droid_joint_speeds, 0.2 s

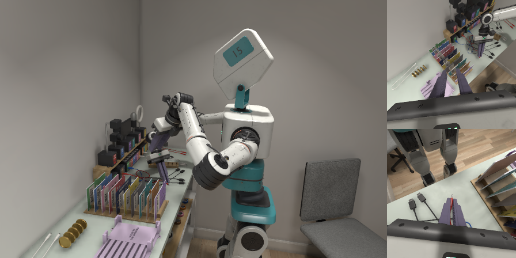R joints 74 29 -91 73 109 -84 -103, 434 -102 49, -41 31 -86, 60 80 0, 7. L joints 96 72 -59 130 101 -85 27, 408 212 370, 47 -33 -82, -57 -82 0, 30. Torso joints 395. Base. Camera 128 1218 767, 12 -95 -29, -99 -14 5

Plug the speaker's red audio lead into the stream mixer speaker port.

[0.09, 0.41, -0.05, 0.52, -0.16, 0.37, 0.68, 1.00, 0.00, 0.00, 0.00, 0.00, 0.00, 0.00, 0.00, 0.77, 0.000, 0.000, 0.000, 0.00]
